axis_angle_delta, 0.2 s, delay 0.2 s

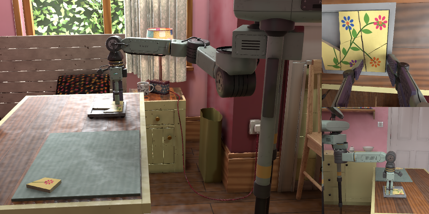R 779 -224 802, -3 6 -100, 39 -92 -7, 55. Base. Camera 37 1240 1279, 33 -90 -30, -94 -34 -1

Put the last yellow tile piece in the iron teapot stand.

position: -0.1 0.5 2.4; rotation: -0.02 -0.02 1.00 1.0
